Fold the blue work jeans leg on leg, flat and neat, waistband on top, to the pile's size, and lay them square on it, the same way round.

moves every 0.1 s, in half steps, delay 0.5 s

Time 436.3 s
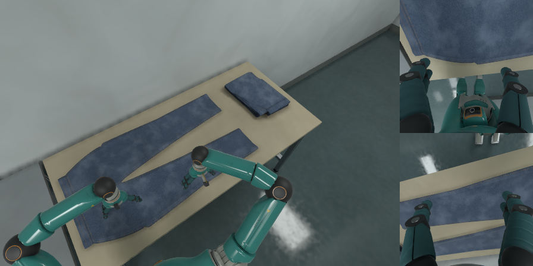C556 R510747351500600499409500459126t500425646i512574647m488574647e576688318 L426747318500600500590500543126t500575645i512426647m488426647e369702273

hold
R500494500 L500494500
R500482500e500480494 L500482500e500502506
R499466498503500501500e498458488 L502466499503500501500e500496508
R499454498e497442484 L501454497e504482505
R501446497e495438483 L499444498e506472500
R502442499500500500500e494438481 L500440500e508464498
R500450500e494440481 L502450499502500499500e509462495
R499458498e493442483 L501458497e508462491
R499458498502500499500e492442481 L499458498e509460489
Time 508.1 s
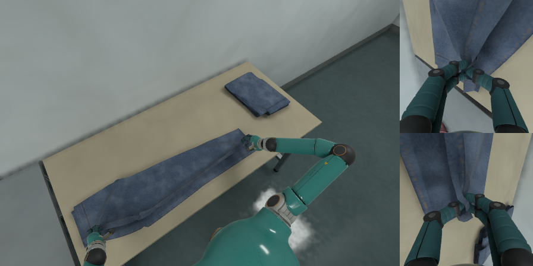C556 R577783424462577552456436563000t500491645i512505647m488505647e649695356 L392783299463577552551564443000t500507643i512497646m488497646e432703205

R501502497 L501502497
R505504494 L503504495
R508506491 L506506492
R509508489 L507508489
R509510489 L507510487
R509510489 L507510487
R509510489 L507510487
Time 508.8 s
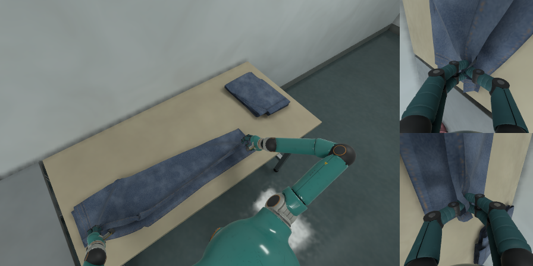C556 R577783423463577552456436563000t500491645i512505647m488505647e649695356 L393783299463577552551564443000t500507643i512497646m488497646e432703205

R509510489 L507510489
R508508491 L505508490
R506506494 L504504492
hold
hold
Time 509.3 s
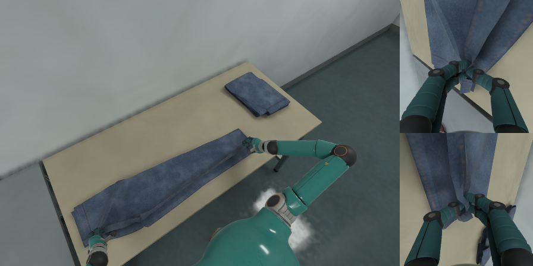C556 R579786420462577552456436563000t500491645i512505647m488505647e650695355 L394785297463577552551564443000t500507643i512497646m488497646e433702204

hold
hold
hold
R500498500t500526484i500480488m500479488 L500498500t500479487i500519489m500519489
R499496503t500510494i500494495m500494495 L499496503t500493495i500504495m500504495
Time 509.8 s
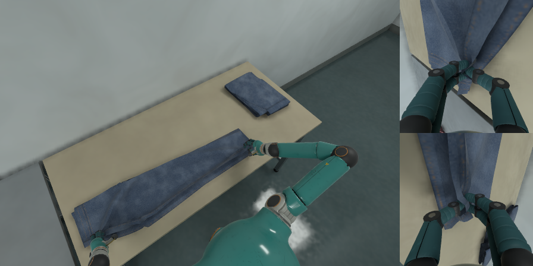C556 R580787419462577552456436563000t500491645i512505647m488505647e650695354 L395787295463577552551564443000t500507643i512497646m488497646e434702204

R497494505t500492499i500511499m500512499 L497496503t500511501i500487499m500487499
R497494505t500485501i500517500m500518500 L495496504t500517502i500481500m500481500
R497496503t500482502i500518501m500519501 L495494504t500520504i500481501m500480501
R497496503t500488502m500513501 L497494505t500511502i500488501m500487501
R495496506t500496500i500505500m500504500 L497496505t500504501i500496501m500495501
R495496506 L497496503
R497496505t500501500i500499500 L495496504t500499500m500501500
R497496503 L495496504m500501500
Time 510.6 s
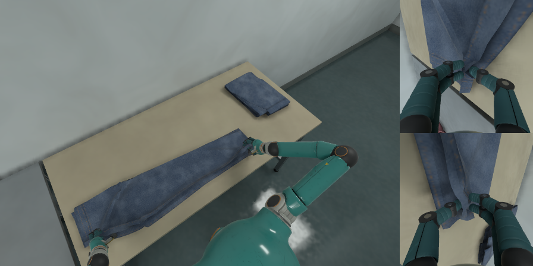C556 R580786420463577552456436563022t500479645i512519646m488519647e650695354 L394786296463577552551564443023t500521645i512481646m488481646e434702204

R499496503
R500498500 L502498499
R505500494 L505498494
R509500487 L509498489
R514498479 L515500481
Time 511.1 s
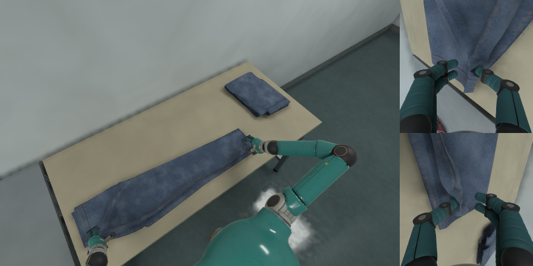C556 R579785421463577552456436563031t500475646i512523647m488524647e649695355 L393785297463577552551564443031t500525646i512477647m488476646e433702205

R519498473 L519500473e520486483
R522498470 L522498470
R523496468 L524494470
R520494471 L522494470
R517492474 L519492473
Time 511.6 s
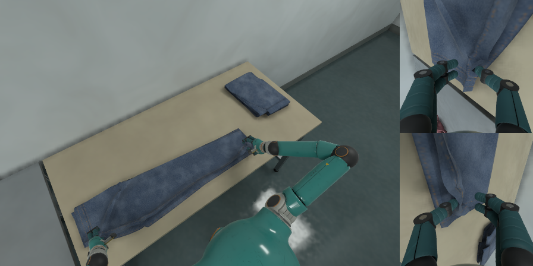C556 R581785418463577552456436563031t500476646i512523647m488524647e650693352 L396784293463577552551564443030t500524646i512477647m488477647e435700203

R514490479 L515490481
R512486484 L512486484
R510480486 L510480486
R509472489 L509472487
R506472492 L506470492
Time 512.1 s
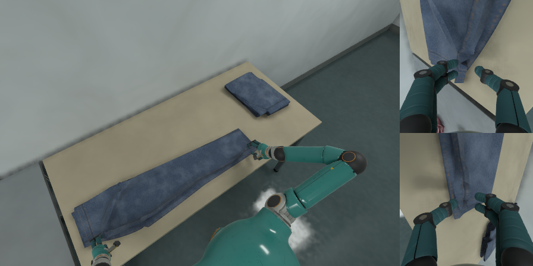C556 R587783410462576553456435562031t500476646i512523647m488524647e652689344 L401782286462577552551564443030t500524646i512477647m488477647e442694199

R505472496502500499500e490478474 L505474494
R506470498e523512466 L503474495
R506468498e551542461 L503470495e525480501
R505470496500500500500e562566464 L503468497e524492490
R503472495e556572472 L502470499e519498486
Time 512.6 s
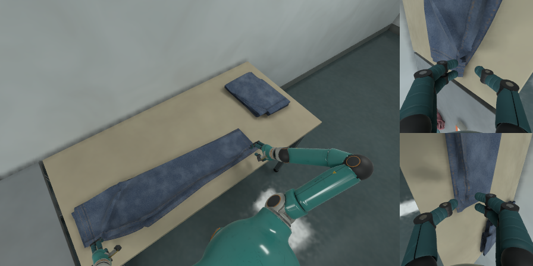C556 R589777407463576553456435563031t500476646i512523647m488524647e648681336 L403777283463577552551564443030t500524646i512477647m488477647e450687198

R499478496e543566483 L500476500e513502488
R500488500e525544494 L500486500e508504491
R500496500
hold
hold
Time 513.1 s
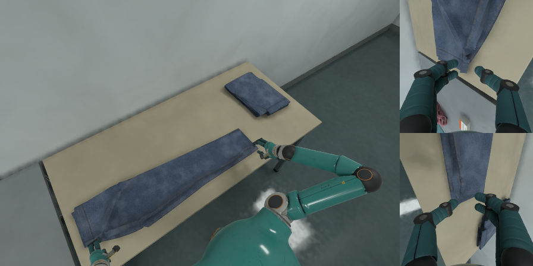C556 R590769406463576553456435562031t500476646i512523647m488523647e660692326 L404769282463577552551564443030t500524646i512477647m488477647e456683197

R499500503t500499500i500501500m500501500 Lt500501500i500499500
R495500504497500499500t500491500i500509500m500509500 L500500506t500509500i500491500m500491500
R490500507495500497500t500490500i500510500 L498500513496502499500t500510500i500490500m500490500
R483500512494500495500m500508500 L496500522492502496500
R479502515492500494500 L496500528492504496500
R474502518490500495500 L497502532490506495500
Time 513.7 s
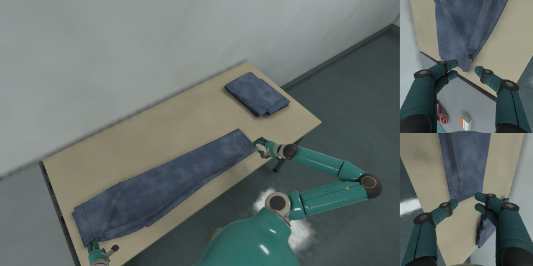C556 R590767406463577552455436562031t500476646i512523647m488524647e663698326 L404767282463577552551564443030t500524646i512477647m488477647e457683196

R471500522489500493500 L499502536487506493500
R465502523489500491500 L498502542486506494500
R464504526486500490500 L496502547483508493500
R462506526484502488500 L497504551482510491500
R460508527483502486500 L497506551482510491500
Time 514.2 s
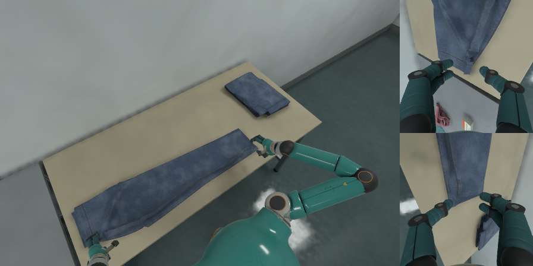C556 R586768408466581548453441566050t500466646i512533647m488533647e661698336 L404767287466580549551559438050t500534646i512467647m488467647e450686199

R462510526484500488500 L496508547483508493500
R466510525484500488500 L495508544481508491500
R467512523483500486500 L496508541481508491500
R469512522481500487500 L497512539481510491500
R473514521484500488500 L497512537481510491500
